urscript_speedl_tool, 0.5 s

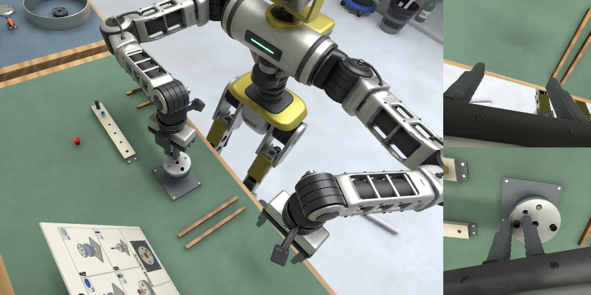R -46 652 436, 0 100 0, 85 0 -53, 18. L 203 584 190, 0 100 0, -67 0 74, 90. Base. Camera 756, 11 81 58, 99 -14 0

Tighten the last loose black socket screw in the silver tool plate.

speedl(in_tool([0.000, 0.000, 0.001, 0.01, 0.00, -1.98]), a=5) # right
rq_move(214) # right
speedl(in_tool([0.000, 0.000, 0.000, 0.00, 0.00, 0.00]), a=5) # left
rq_move(47) # left
set_base([0.000, 0.000, 0.000])
